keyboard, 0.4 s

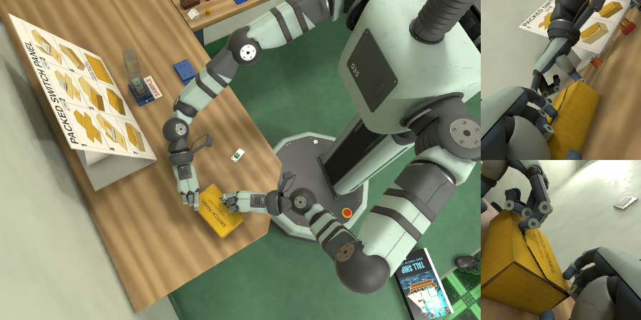R -74 917 234, 12 87 -48, 20 -50 -84, 27, tips 13 11 90, 13 66 91, 5 36 63, -9 34 55. L 31 921 230, -49 87 1, 87 49 -4, 29, tips 13 -12 90, 13 -70 91, 5 -37 63, -8 -34 56. Base. Camera 947, 5 93 36, 100 -5 0

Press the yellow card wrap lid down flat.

R> a2 r1 s2 x1 index -1 1 1 L> d2 w2 x15 index 0 3 -1
